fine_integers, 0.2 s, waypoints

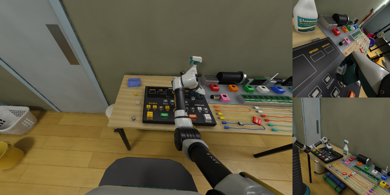R 572 -309 113, 0 0 -100, 31 -95 0, 11, tips 15 28 124, 15 64 125, 7 45 63, -10 42 56, -22 42 51. Base. Camera 78 1 649, 66 4 -75, 5 -100 0
57214,-30877,11284,30991,4992,35,1149,1481,2840,12417,1504,6445,12523,680,4534,6251,-987,4211,5592,-2171,4203,5074,0,0,0

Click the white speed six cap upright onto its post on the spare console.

56006,-30945,10899,31140,4044,21,0,1535,4023,12119,1720,5441,12275,678,4457,6328,-1036,4161,5657,-2132,4205,5058,41,5,-1
